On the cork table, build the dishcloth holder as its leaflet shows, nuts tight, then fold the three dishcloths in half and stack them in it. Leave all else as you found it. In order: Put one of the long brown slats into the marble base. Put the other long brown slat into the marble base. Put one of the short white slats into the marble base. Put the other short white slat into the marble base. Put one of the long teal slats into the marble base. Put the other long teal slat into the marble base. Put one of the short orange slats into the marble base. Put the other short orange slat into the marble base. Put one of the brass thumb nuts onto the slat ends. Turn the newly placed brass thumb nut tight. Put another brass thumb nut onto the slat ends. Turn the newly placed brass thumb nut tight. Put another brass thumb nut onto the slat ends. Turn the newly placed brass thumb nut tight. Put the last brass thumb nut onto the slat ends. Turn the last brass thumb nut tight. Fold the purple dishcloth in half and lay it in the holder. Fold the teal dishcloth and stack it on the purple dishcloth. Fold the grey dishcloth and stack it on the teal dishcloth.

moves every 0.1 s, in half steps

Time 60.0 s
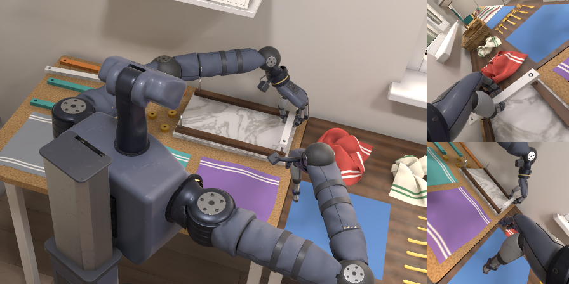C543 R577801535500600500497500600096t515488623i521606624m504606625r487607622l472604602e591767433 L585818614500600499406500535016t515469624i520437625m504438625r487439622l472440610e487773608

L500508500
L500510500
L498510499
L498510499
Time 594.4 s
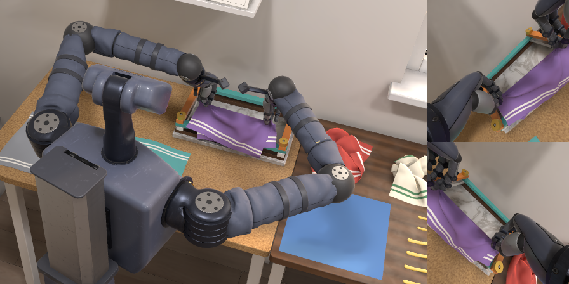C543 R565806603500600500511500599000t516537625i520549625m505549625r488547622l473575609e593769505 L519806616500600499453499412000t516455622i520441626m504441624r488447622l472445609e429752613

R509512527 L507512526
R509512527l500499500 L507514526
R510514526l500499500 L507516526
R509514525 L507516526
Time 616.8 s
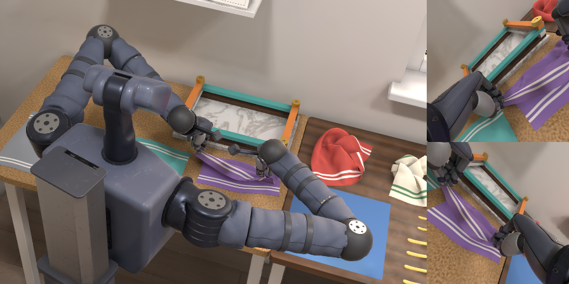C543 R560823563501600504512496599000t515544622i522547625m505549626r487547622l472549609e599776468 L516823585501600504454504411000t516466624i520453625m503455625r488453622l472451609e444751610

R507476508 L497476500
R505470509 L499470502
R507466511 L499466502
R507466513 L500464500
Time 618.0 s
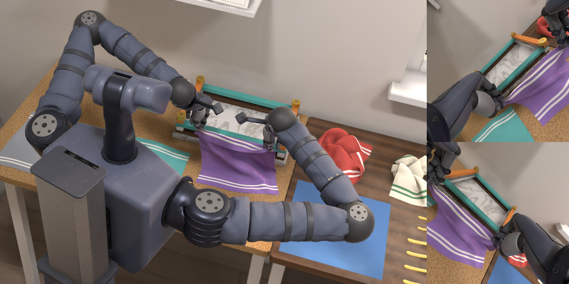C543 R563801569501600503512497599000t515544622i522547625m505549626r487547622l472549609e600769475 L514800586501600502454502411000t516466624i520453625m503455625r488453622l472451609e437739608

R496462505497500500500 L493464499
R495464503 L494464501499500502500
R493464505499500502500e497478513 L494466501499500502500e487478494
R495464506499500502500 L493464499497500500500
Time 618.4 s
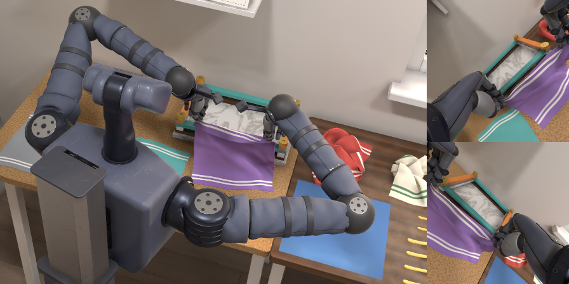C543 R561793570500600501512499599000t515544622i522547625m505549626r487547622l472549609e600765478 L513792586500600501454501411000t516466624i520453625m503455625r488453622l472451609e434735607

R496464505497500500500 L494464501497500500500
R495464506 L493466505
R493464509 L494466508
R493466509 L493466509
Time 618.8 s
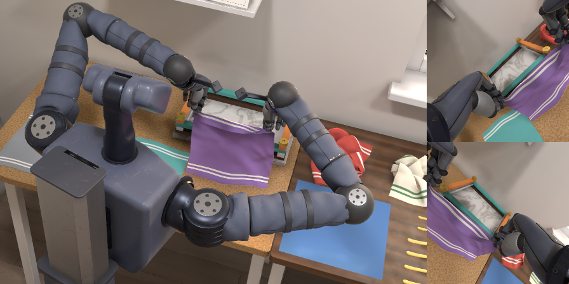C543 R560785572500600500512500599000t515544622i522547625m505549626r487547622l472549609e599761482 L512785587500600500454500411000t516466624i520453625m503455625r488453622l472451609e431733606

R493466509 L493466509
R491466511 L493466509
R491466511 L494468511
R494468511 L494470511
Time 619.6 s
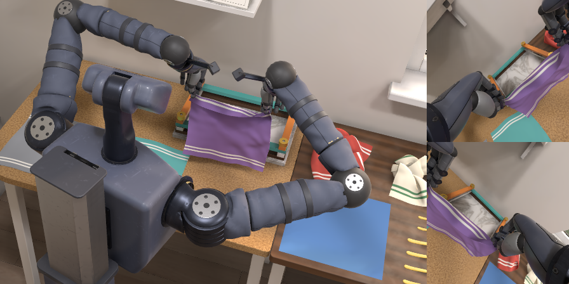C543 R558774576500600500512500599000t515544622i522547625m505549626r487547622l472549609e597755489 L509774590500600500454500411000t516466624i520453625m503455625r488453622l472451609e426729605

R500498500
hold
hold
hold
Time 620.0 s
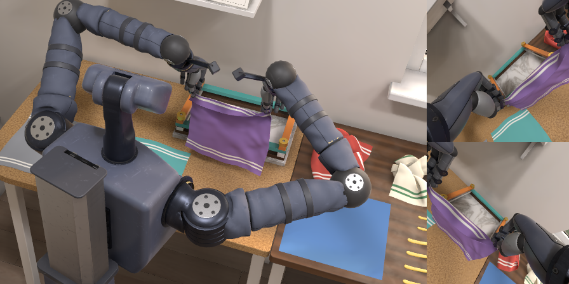C543 R558774575500600500512500599000t515544622i522547625m505549626r487547622l472549609e597755489 L509774590500600500454500411000t516466624i520453625m503455625r488453622l472451609e426729605

hold
hold
hold
hold
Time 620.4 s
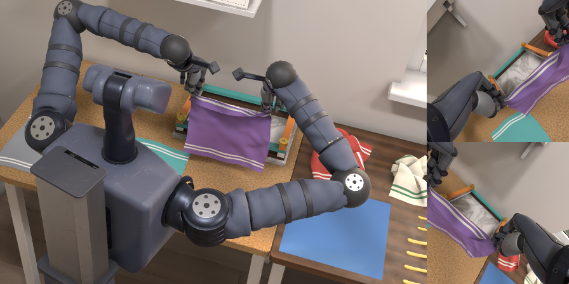C543 R558774575500600500512500599000t515544622i522547625m505549626r487547622l472549609e597755489 L509774590500600500454500411000t516466624i520453625m503455625r488453622l472451609e426729605

hold
hold
hold
hold
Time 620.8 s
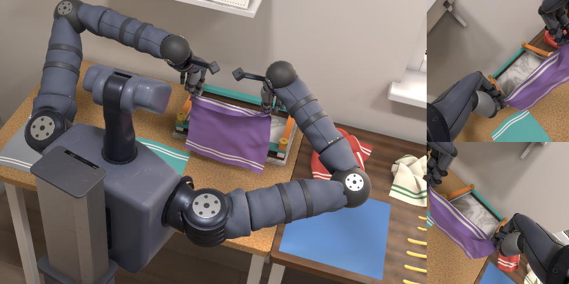C543 R558774575500600500512500599000t515544622i522547625m505549626r487547622l472549609e597755489 L509774590500600500454500411000t516466624i520453625m503455625r488453622l472451609e426729605

hold
hold
hold
hold
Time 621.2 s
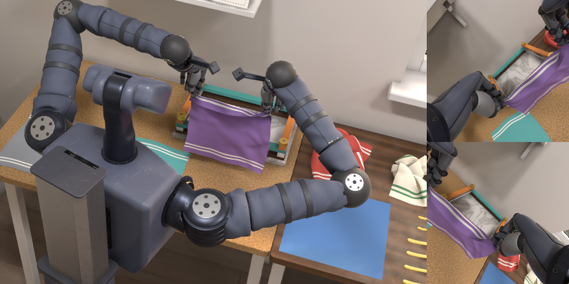C543 R558774575500600500512500599000t515544622i522547625m505549626r487547622l472549609e597755489 L509774590500600500454500411000t516466624i520453625m503455625r488453622l472451609e426729605

hold
hold
hold
hold
R502498504 L502498504
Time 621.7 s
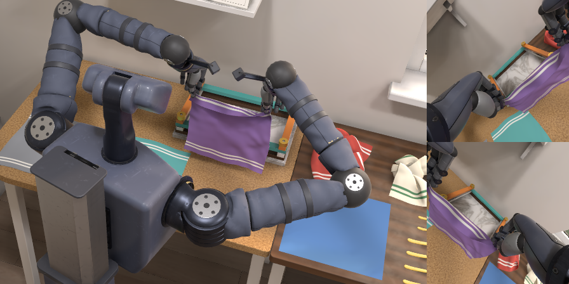C543 R558774575500600500512500599000t514544622i522547625m505549626r487547622l472549609e597755489 L509774590500600500454500411000t516466624i520453625m503455625r488453622l472451609e426729605

R503494510 L503496510
R505492517 L505494517e495496496
R505492522 L505492522
R507490526 L507490526
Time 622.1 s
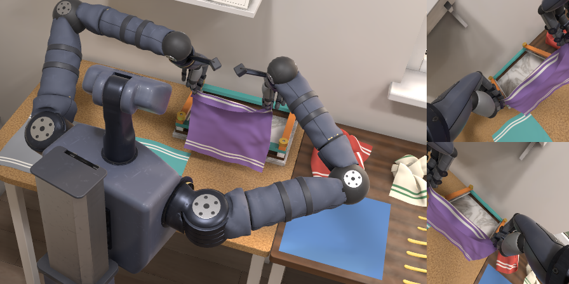C543 R559772579500600500512500599000t514544622i522547625m505549626r487547622l472549609e596755492 L510772593500600500454500411000t516466624i520453625m503455625r488453622l472451609e425729605

R508486529 L509488527
R508486529 L508490529
R508488529 L509490530
R508488529 L509488530
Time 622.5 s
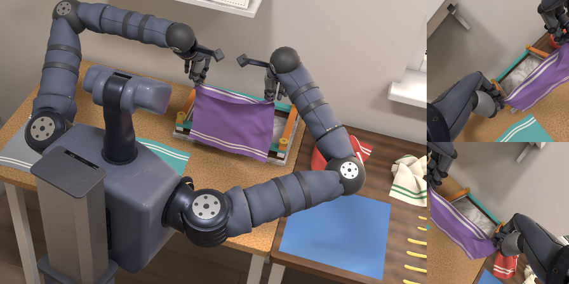C543 R560770585500600500512500599000t514544622i522547625m505549626r487547622l472549609e595753497 L512770600500600500454499411000t516466624i520453625m503455625r488453622l472451609e425730605

R508488529 L509488530
R509488530e491486518 L509492530
R509490530 L509494530
R509492530 L509496530
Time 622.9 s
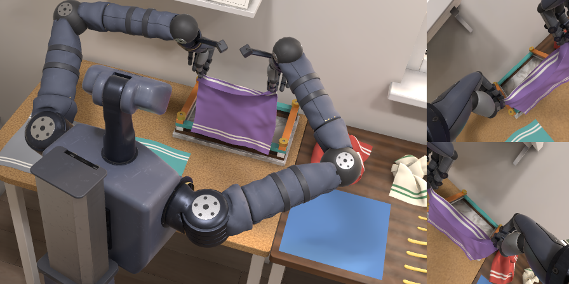C543 R562767592500600500512500599000t514544622i522547625m505549626r487547622l472549609e592751502 L514768607500600500454499411000t516466624i520453625m503455625r488453622l472451609e425731606

R509496530 L509500530
R509498530 L509502530
R509500530 L509500530
R511500532 L509500530e504500501
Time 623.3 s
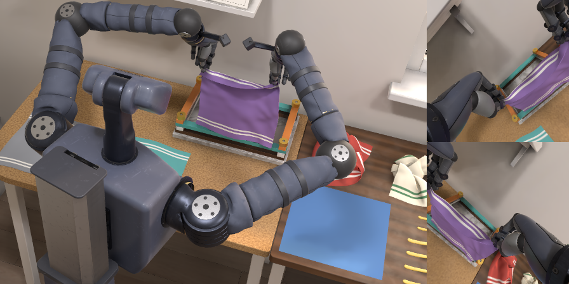C543 R564766599500600500512500599000t514544622i522547625m505549626r487547622l472549609e590750507 L516768614500600500454499411000t516466624i520453625m503455625r488453622l472451609e426733606

R509500533 L509502530
R508500532 L509504530
R509502530 L507508526
R509506527 L506514518
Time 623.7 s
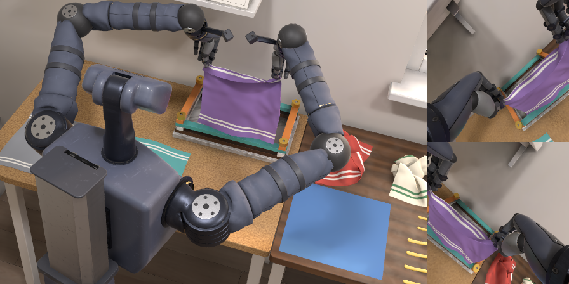C543 R567767606500600500512500599000t514544622i522547625m505549626r487547622l472549609e588750512 L518769620500600500454499411000t516466624i520453625m503455625r488453622l472451609e427734607

R507510521 L504522511
R503518512 L501528506
R502528507 L500532503
R502532504 L502532504
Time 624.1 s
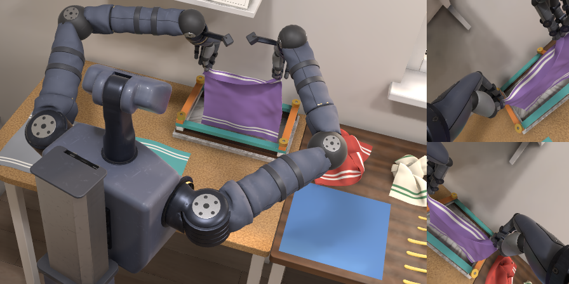C543 R567771609500600500512500599000t514544622i522547625m505549626r487547622l472549609e587752514 L519775622500600500454500411000t516466624i520453625m503455625r488453622l472451609e427737608

R502532504 L502532507
R502532507 L504528511
R503530510 L503526515e503508502
R504528514 L505526519
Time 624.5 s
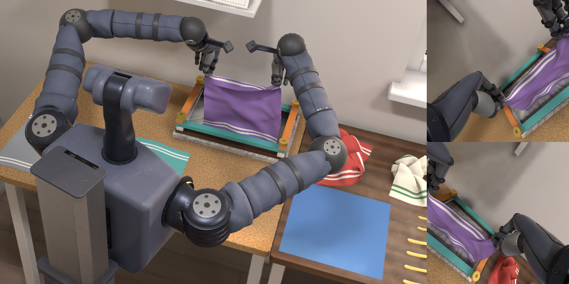C543 R568778611500600500512500599000t514544622i522547625m505549626r487547622l472549609e588755514 L520782624500600500454500411000t516466624i520453625m503455625r488453622l472451609e427740609

R505528517 L505524519
R505526519 L508524519
R507526521 L507524521
R507526521 L507524521
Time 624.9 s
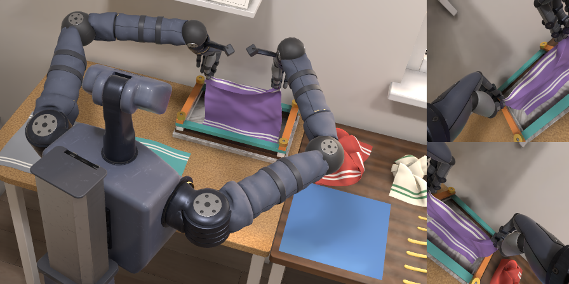C543 R569784615500600500512500599000t514544622i522547625m505549626r487547622l472549609e586758516 L521787629500600500454500411000t516466624i520453625m503455625r488453622l472451609e428743610

R507526521 L507524521
R507524521 L505524522
R507524521 L505524522
R505524522 L507522521
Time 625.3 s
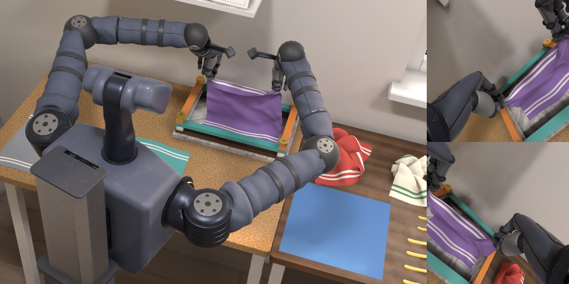C543 R571789620500600500512500599000t514544622i522547625m505549626r487547622l472549609e585761520 L522793634500600500454500411000t516466624i520453625m503455625r488453622l472451609e430746611

R505524522 L507522521
R507524521 L507522523
R507524521 L507524523
R507524521 L507524521e507508501
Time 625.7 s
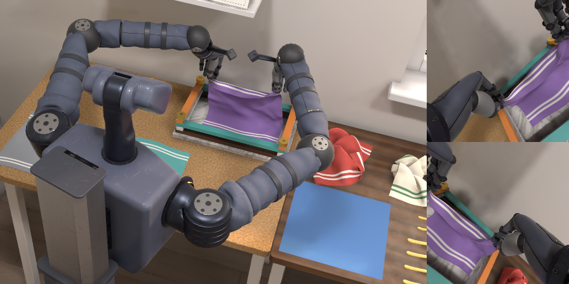C543 R572795625500600500512500599000t514544622i522547625m505549626r487547622l472549609e582763523 L524798639500600500454499411000t516466624i520453625m503455625r488453622l472451609e431749612

R507524521 L507524521
R507524521 L507524521
R507526521 L507524521
R505526519 L507524521
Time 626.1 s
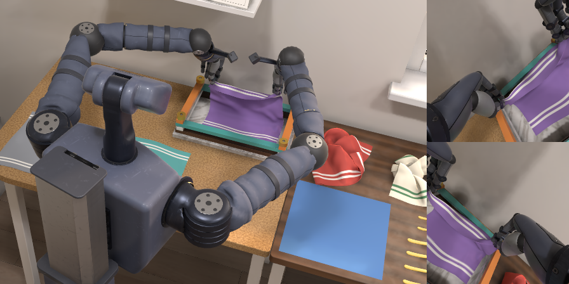C543 R574800629500600500512500599000t514544622i522547625m505549626r487547622l472549609e580765527 L525803643500600500454499411000t516466624i520453625m503455625r488453622l472451609e433752612

R506526518 L505524519
R506522518 L505522517
R505520517 L505518517
R504514511 L503514512
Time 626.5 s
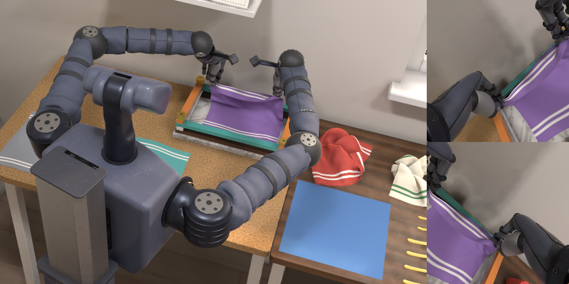C543 R575806633500600500512500599000t514544622i522547625m505549626r487547622l472549609e577768530 L527808647500600500454500411000t516466624i520453625m503455625r488453622l472451609e435755612

R502510507 L502508507
R500504503 L500502503
L500500500
L500500500
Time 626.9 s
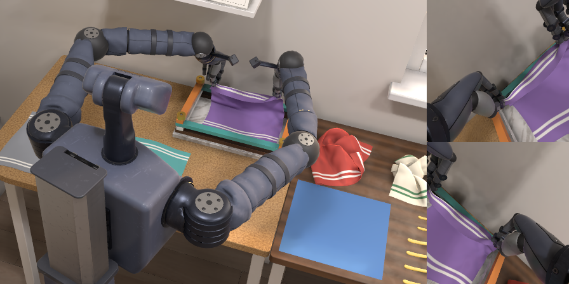C543 R575807634500600500512500599000t514544622i522547625m505549626r487547622l472549609e576768531 L527809648500600500454500411000t516466624i520453625m503455625r488453622l472451609e435756613

hold
hold
R500500497 L498500496
R499502492 L499502492
R497506485 L497504488
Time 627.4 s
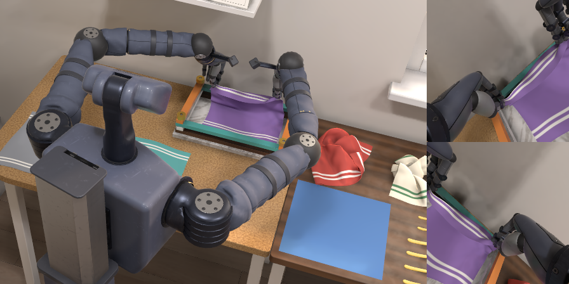C543 R575807633500600500512500599000t514544622i522547625m505549626r487547622l472549609e577769530 L527810647500600500454500411000t516466624i520453625m503455625r488453622l472451609e435756613

R495508481 L497506482
R493508479 L495506478
R493510477 L493508477e494494501
R494512475 L493510477
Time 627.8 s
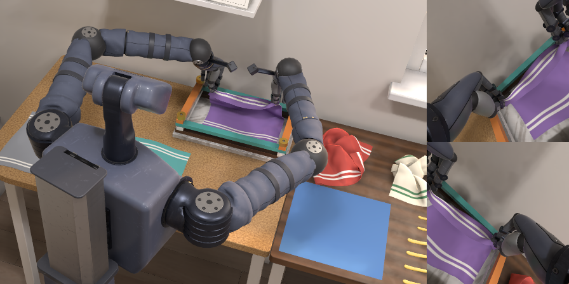C543 R574810628500600500512500599000t514544622i522547625m505549626r487547622l472549609e581770526 L526811643500600500454500411000t516466624i520453625m503455625r488453622l472451609e434756613

R494512475499500502500 L495510478
R493514477 L496512479
R492516478 L496514479
R495518478 L496516479
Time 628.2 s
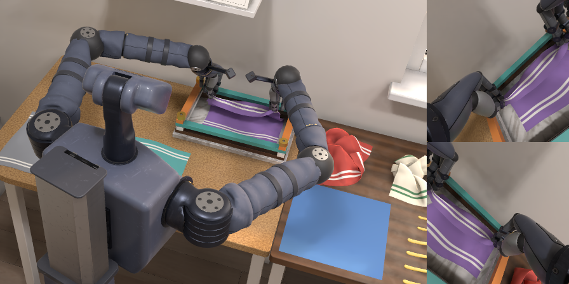C543 R572813623500600500512500599000t514544622i522547625m505549626r487547622l472549609e584771521 L525814638500600500454500411000t516466624i520453625m503455625r488453622l472451609e433756613

R495518478 L495516481
R496518479 L495516481
R495518481 L495518481
R494520482 L495520483
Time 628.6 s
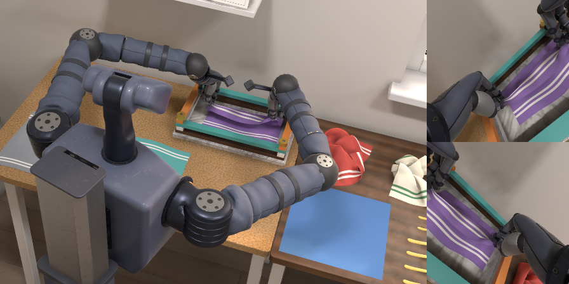C543 R571817619500600500512500599000t514544622i522547625m505549626r487547622l472549609e587773517 L524818634500600500454500411000t516466624i520453625m503455625r488453622l472451609e432758613

R492522484 L494520485
R497522485 L496522486
R496522486 L497522488
R496522489 L499520489e503502500
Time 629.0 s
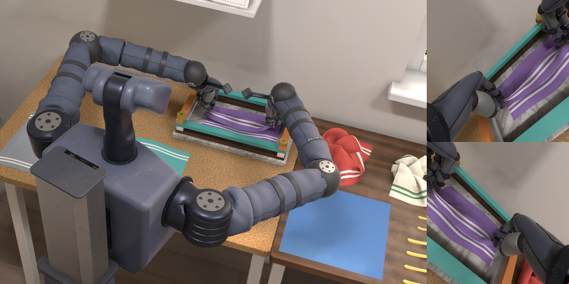C543 R570822616500600500512500599000t514544622i522547625m505549626r487547622l472549609e588776514 L523823631500600500454500411000t516466624i520453625m503455625r488453622l472451609e432760614

R497520490 L497518490
R499514492 L498512493
R498510493 L498508496
L500504497
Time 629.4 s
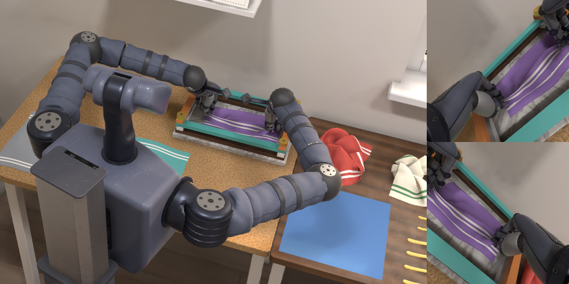C543 R570825614500600500512500599000t514544622i522547625m505549626r487547622l472549609e589777512 L523825630500600500454500411000t516466624i520453625m503455625r488453622l472451609e432760614

hold
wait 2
R500500497 L500500497
R497502495 L499502492
R496504492 L499504489
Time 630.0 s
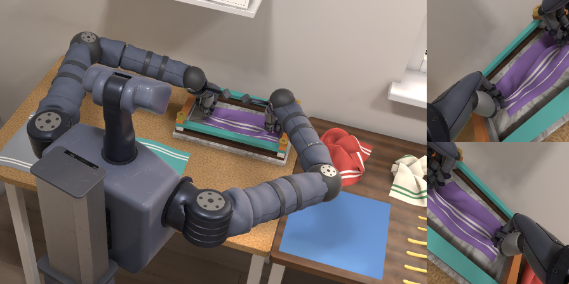C543 R570825613500600500512500599000t514544622i522547625m505549626r487547622l472549609e589778512 L523826629500600500454500411000t516466624i520453625m503455625r488453622l472451609e432761614

R497506490 L499506489
R499508492 L497508490
R499510494 L497508490
R499510494t503515494i498489495m500492496 L498508493
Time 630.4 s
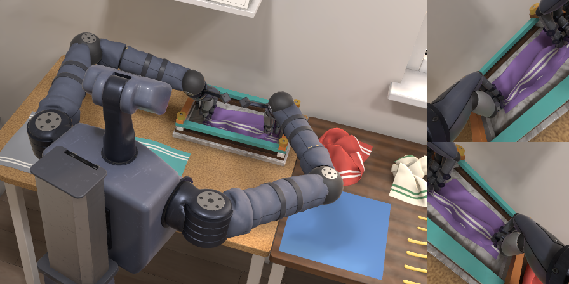C543 R569827612500600500512500599000t514544622i522547625m505549626r487547622l473549609e590778511 L522827626500600500454500411000t516466624i520453625m503455625r488453622l472451609e432761614

R501508496t502507498i498493497m500494498 L498506496
L500504497
Rt501509497i496493497m500493497
R500502500t502512495i497489495m500493496
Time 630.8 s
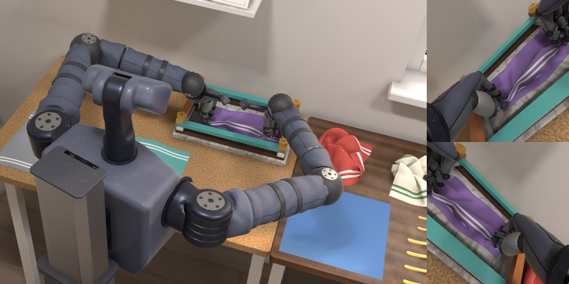C543 R569828611500600500512500599000t515543623i522549625m504549627r487547622l474549609e590779510 L522828626500600500454500411000t516466624i520453625m503455625r488453622l472451609e432762614

Rt502515494i498487495m500492496
Rt502512495i499489495m501493496
Rt502509497i500491496m501495497r500501500l498501500 Lt502476490i499514493m501505497r500499500l500499500
Rt502500499i499502500m500503498r500508501l497507501 Lt501486495i500503498m500496499r499492501l499493501
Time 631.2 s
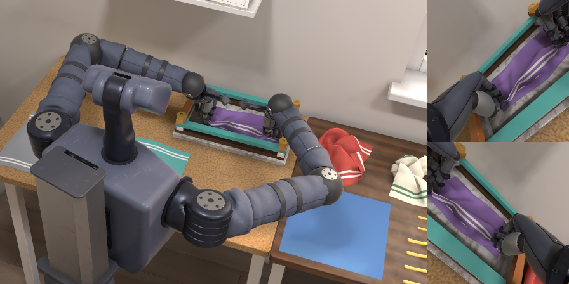C543 R569828611500600500512500599000t515543623i523548625m504549627r487547622l474549609e590779510 L522828626500600500454500411000t516466623i521453625m503455624r488452622l472451609e432762614

Rt501487501i499514501m500511498r500519501l497520502 Lt500502499i501486501m500482501r499482501l499482501
Rt500479502i500522501m500524501r500520501l498522501 Lt499511501i500479501m500480501r500479500l500478501
Rt500478502i500517501m501520500r501513499 Lt499515502i500480501m501479501l501484500
Rt500488501i499513500m500514500r500509499l501507499 Lt499512502i500486500r501491499l501491499
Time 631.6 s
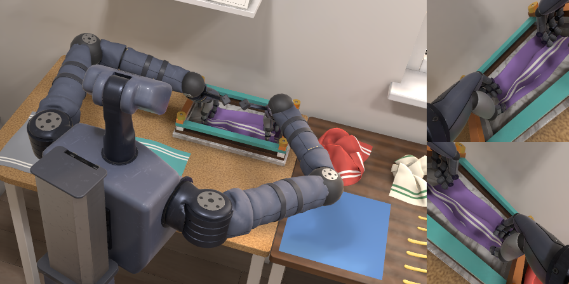C543 R569828611500600500512500599031t515524624i522568626m504571626r488567622l471571610e590779510 L522828626500600500454500411028t515476624i521432626m503432625r487431622l472429610e432762614

Rt500496500m500504499r500505499l501504499 Lt500505501l501496499
Rm500500499 Lt500501500i500498500
Rm500499500 Lr500499500
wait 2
R500498500
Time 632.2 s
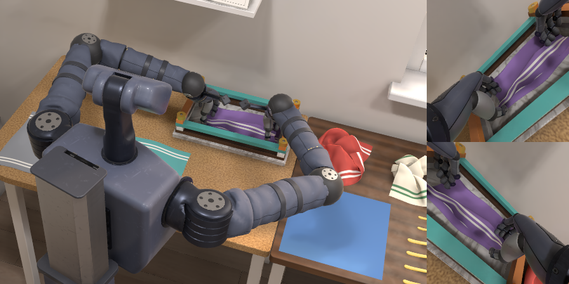C543 R569828611500600500512500599035t515522624i521571626m504572625r487572622l472574609e590779510 L522828626500600500454500411034t515478624i521429626m504428625r488429622l473426609e432762614

R500496500 L500498500
L500496500
R498494499 L500494500
R498494499 L500494500
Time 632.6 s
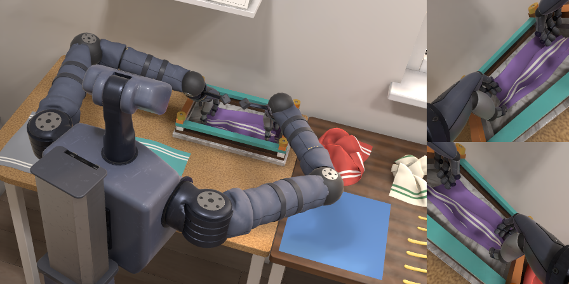C543 R569827611500600500512500599035t515522624i521572626m504572625r487572622l472574609e590779510 L522828626500600500454500411034t515478624i521429626m504428625r488429622l473426609e432762614

R500492500 L500492500
R500490500 L500490500
R500486500 L500486500
R500484500 L498482499
